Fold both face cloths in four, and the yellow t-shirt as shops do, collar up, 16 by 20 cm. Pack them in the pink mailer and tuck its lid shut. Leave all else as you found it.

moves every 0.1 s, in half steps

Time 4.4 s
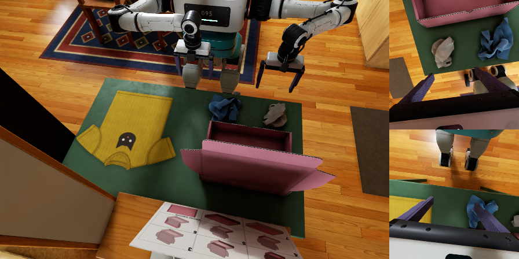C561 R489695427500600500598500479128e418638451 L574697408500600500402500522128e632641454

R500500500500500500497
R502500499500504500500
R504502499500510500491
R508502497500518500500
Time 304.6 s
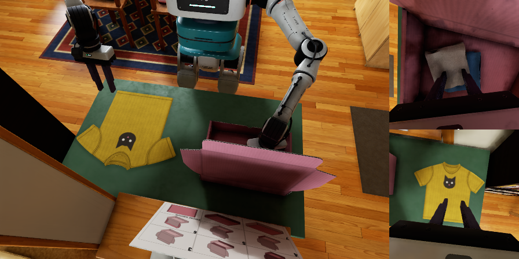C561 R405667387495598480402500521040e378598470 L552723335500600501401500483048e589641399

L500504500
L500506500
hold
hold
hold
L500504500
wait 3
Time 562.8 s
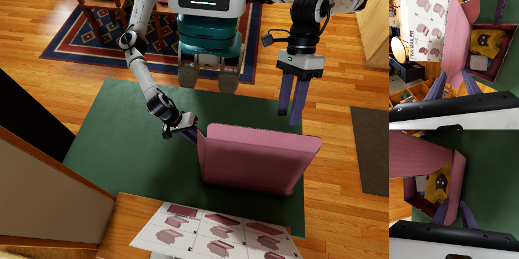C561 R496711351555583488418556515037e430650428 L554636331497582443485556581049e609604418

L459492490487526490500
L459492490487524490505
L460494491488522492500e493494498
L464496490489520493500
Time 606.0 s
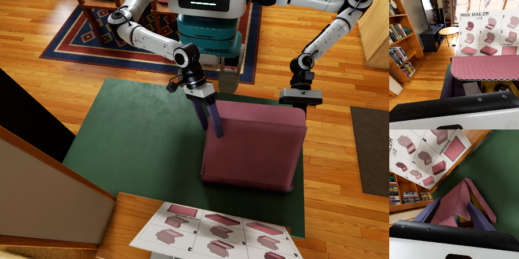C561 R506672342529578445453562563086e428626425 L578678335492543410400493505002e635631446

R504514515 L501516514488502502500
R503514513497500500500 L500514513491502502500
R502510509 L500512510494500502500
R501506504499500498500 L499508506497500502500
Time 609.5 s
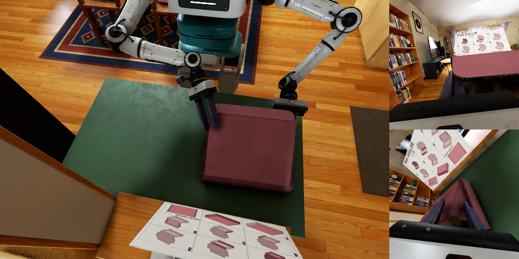C561 R505691355525552419448578534057e417644430 L580695344486499401401496514002e632642442

hold
R498502501 L499502498502502499500
hold
L500502500503502500500
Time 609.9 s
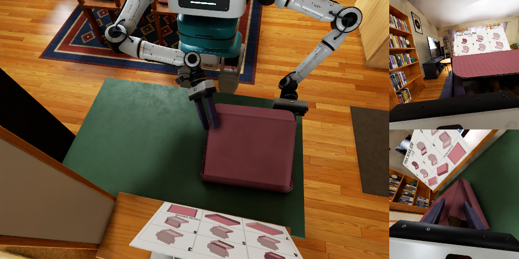C561 R505691355525552418448578534057e417644431 L580695344486499401401497514002e632642442

L500502500
hold
L500502500503502500514
hold
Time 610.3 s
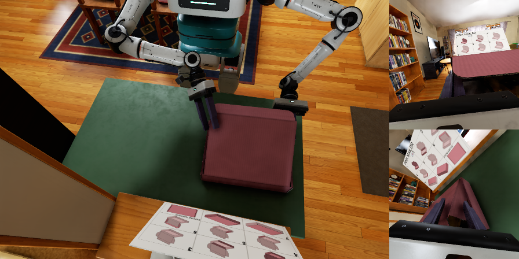C561 R505691355525552419448578534057e417644431 L580695344485499401401497515002e632642442

hold
hold
hold
hold
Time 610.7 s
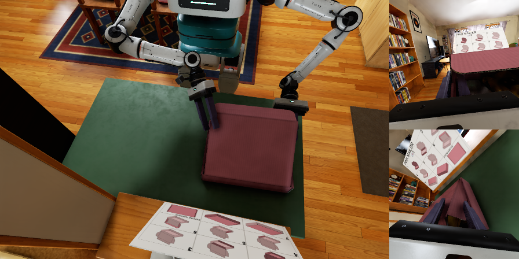C561 R505691355525552418448578534058e417644431 L580695344485500401401497515016e632641442

hold
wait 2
L502500509
R497502500 L502500519
R496504501498498501500 L506502533
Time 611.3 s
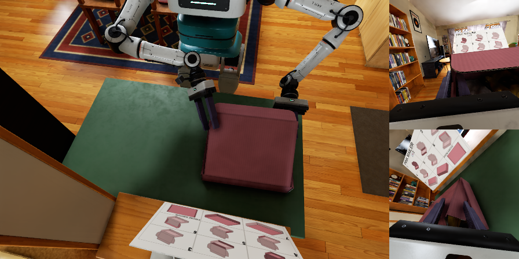C561 R505691355525552418448578534058e416644431 L580695346485500401401497515016e633641443

R496506501497498500500 L508500545500500500504
R494506502 L507500551
R494504502498500501500e497496500 L507498551500500500507
Re499494498 L509498549
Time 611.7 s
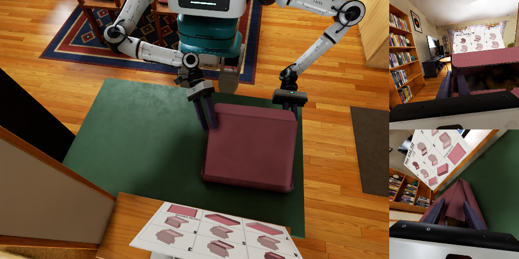C561 R504692355525551418447579532058e415645431 L582695357485501401401497515022e635639448

R497502502 L513500548498500501505
R497502502500500500500e500484497 L521498549
R497504502e501472494 L530498548499500498504
R498502501498500501500e507472492 L532496534501500494500
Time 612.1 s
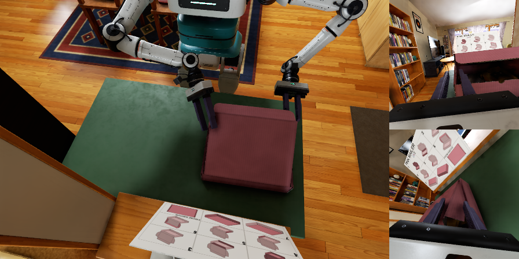C561 R503692356525550417447579532058e415641431 L587695368485500401401497515031e638635454

Re505474493 L526496517501502492500
R498504501500500500500e508476494 L519494505503506485500
Re505484496 L516492500507506477500
R498504501e505484496 L513488497507506474500
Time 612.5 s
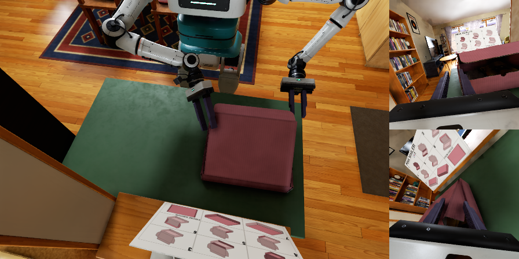C561 R503692356525550417447579531058e416637430 L592694370483505402402508518031e640629461

Re505482496 L510488497507508474503
R498504501e506480495 L510486497509508473500e506474549
Re509480495 L510484497509508473504e503474549
R500504500e509480495 L512484498507508474500
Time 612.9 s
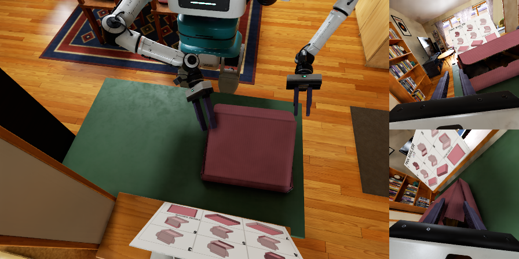C561 R503693356525550417447579531058e417633429 L594690369479515403407527524035e641623471

R500504500e511474494 L512484498507508474500
R501506502e515476493 L509484498507506474500
L508482497507506474503
R500504500e515472496 L508482497507506474500
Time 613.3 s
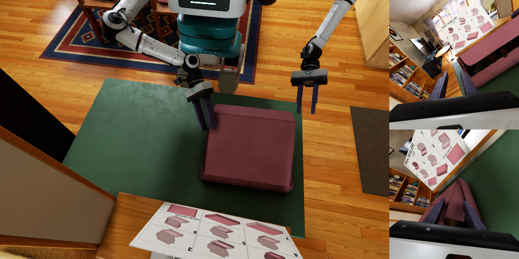C561 R503694356525550417447579531057e419629428 L596687369478525406415543531038e640618478

R500504500500500500500e519468495 L506484498507508474500
R500504500e515480496 L504484499507508474500
L504484499507506474500
R500502500 L502484499507508474500
